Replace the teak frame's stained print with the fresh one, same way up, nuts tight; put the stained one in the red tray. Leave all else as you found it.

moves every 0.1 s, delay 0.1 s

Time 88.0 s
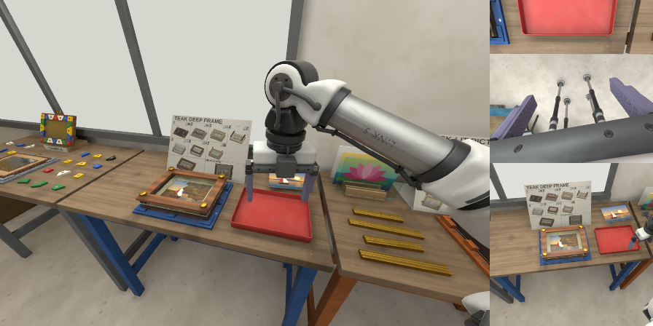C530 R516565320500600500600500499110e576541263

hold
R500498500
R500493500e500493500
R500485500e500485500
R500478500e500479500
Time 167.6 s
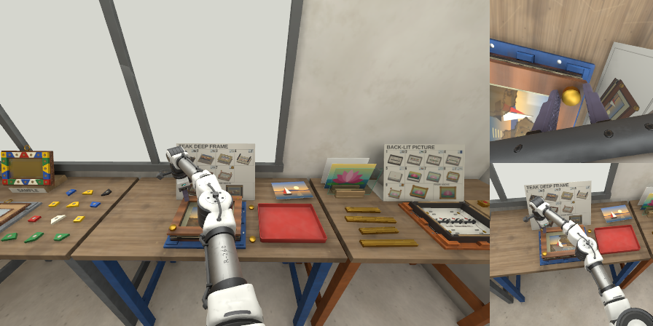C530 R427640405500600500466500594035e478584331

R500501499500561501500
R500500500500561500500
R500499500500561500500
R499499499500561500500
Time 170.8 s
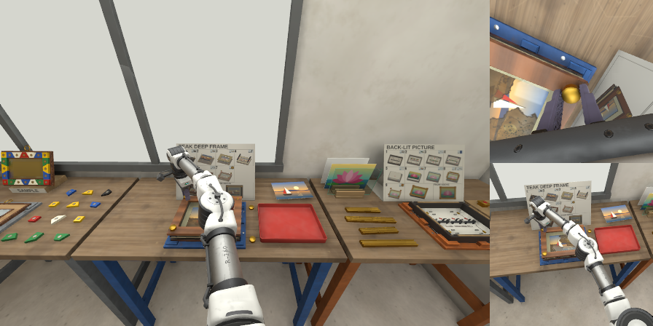C530 R427640406500600500423500564026e479585331

R499500500500439500500
R499500500500438500500
R499500500500438500500
R500500500500443500500
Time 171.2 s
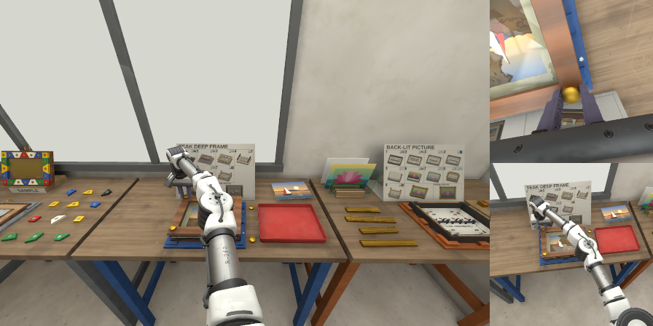C530 R427640406500600500400500494026e478585331

R500498500500463500500
R500495500
R500495500
R500497500500500500500
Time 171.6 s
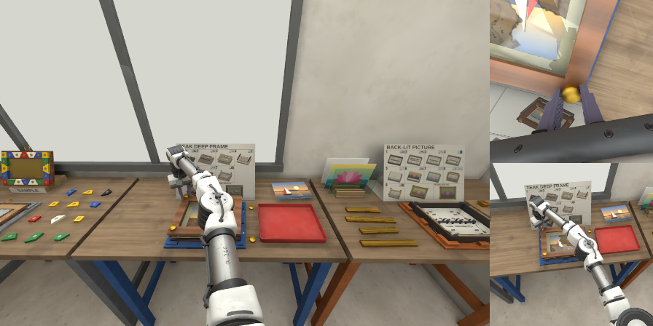C530 R427639406500600500412500452026e479585331

hold
hold
R507487499500517500500
R517476497500534500500
R535477494500543500500
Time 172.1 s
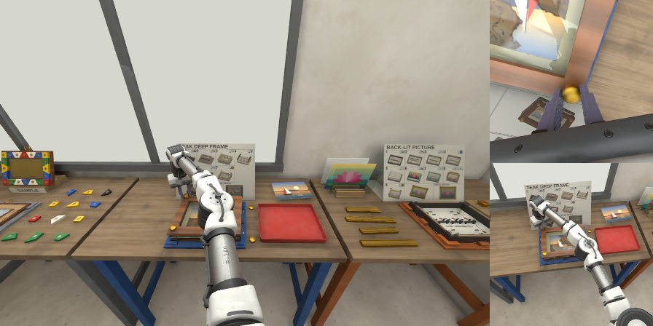C530 R429635405500600501406500466026e483584332

R548490491499543500500e561506504
R558498490499543501500e568509501
R560500489499543501500
R561500489499543500500
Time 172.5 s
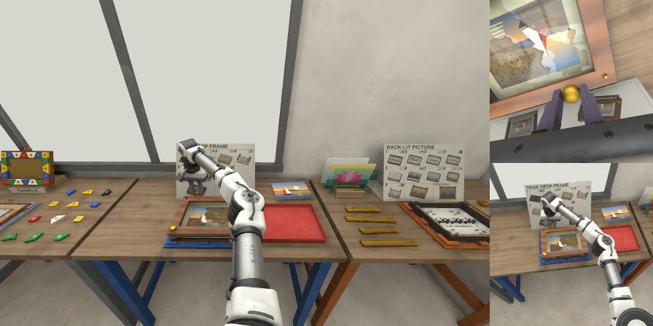C530 R448631402500600501403499526026e510587333

R561501489499543500500
R561501490499543500500e550510486
R561501489499543500500e549506483
R561500489499543500500e548497481
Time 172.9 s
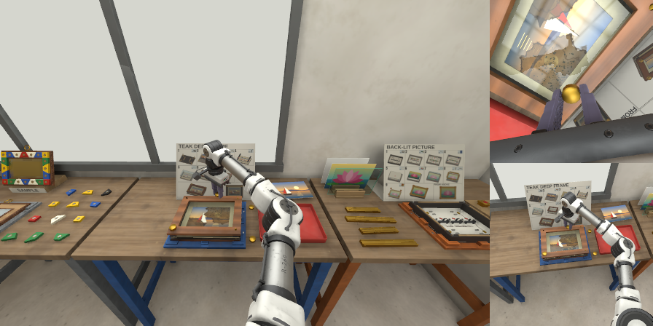C530 R473631398500600501436499577026e531591327

R560501489499543500500e545498479
R558504490499543500500e539503479
R552509491500543500500
R538523493500543500500
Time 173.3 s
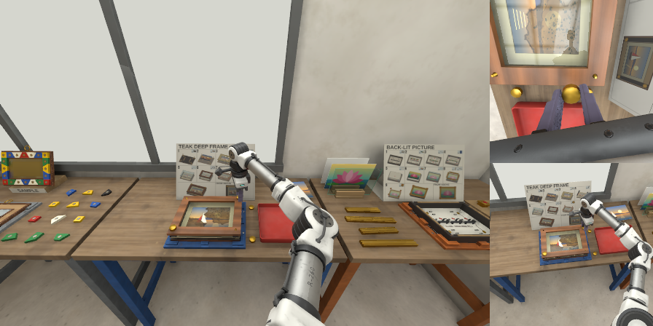C530 R495631394499600500484500599026e544591320

R523537496499541500500
R510549498499533499500
R504551500500523499500e500525493
R500541500501512500500
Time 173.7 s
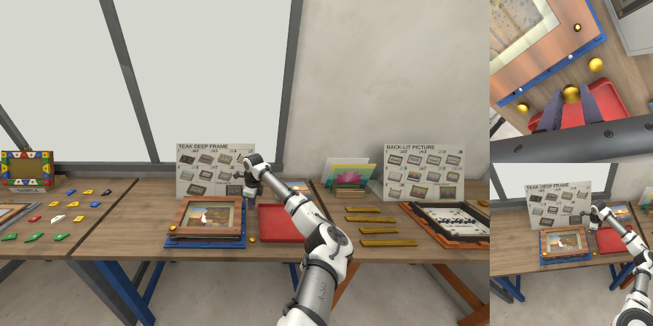C530 R506645392500600500539500592026e550601314

R500525500500504500512
R499511500500500500500
hold
R500500500
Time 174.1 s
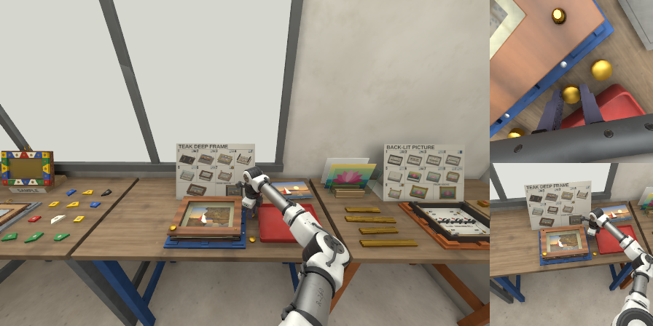C530 R506657392500600500549500587026e550607313

hold
hold
hold
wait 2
R500476500500503500503
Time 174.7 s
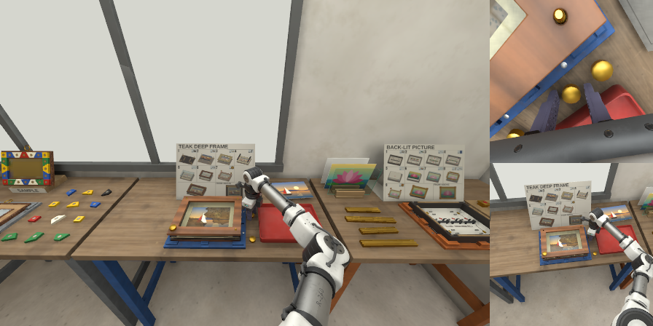C530 R506657392500600500548500587038e550607313

R499453500500509500500
R496442499500522500500e503468506
R491449496500533500500e502464507
R479463492500540500500e500467506
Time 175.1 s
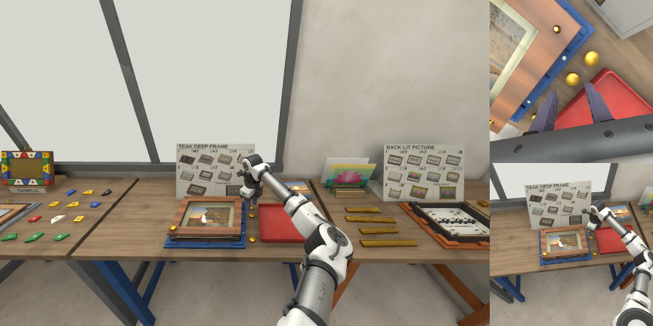C530 R505640392500600500566500575041e551600315

R465479486500541500500e495478507
R453493482500541500500e489491509
R447499480500541501500e486493510
R444502479500541501500e482493512
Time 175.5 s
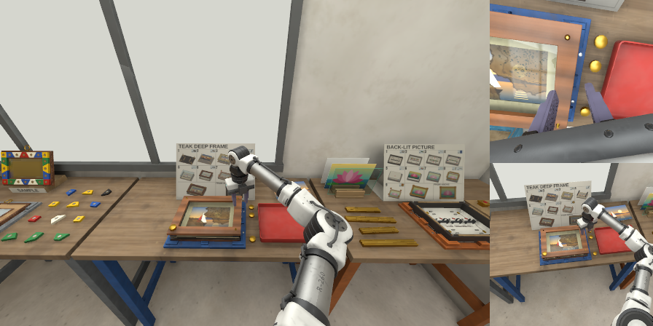C530 R490632386501600501596499528041e549590318

R444502478500541501500e479497513
R444504478499541501500e475503514
R444503479499541501500
R444503478500541500500
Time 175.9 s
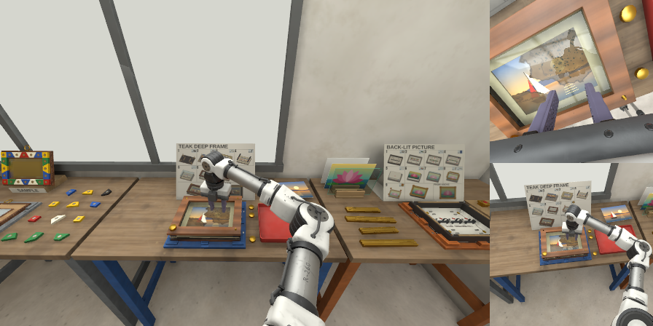C530 R467633377500600500595500470041e540589323

R444502478500541500500
R444502478500541500500e464502513
R444503479500541501500e462500512
R444503478500541501500
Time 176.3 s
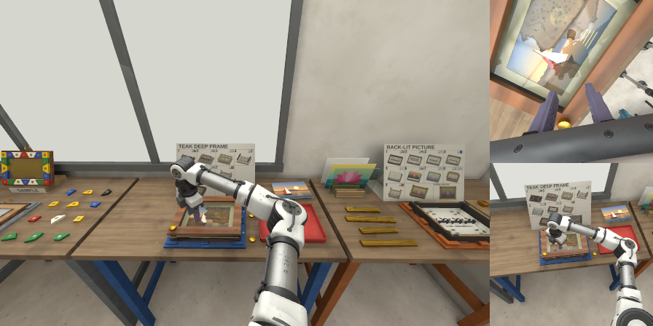C530 R441634367500600500558500418041e522590330

R448503479500539500500
R466502487500525500500
R487501495500510500500
R499500500500502501500
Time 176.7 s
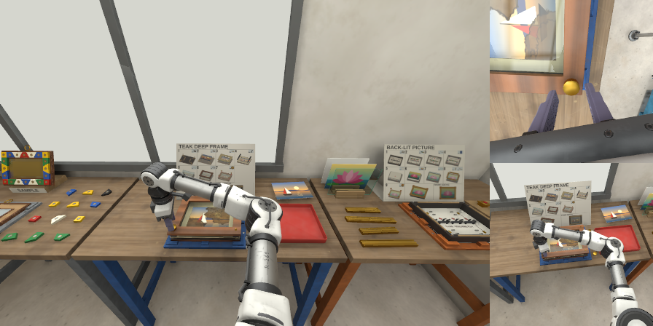C530 R427635361501600500525500403041e511592332

hold
R500501500
R501505500
R501511500
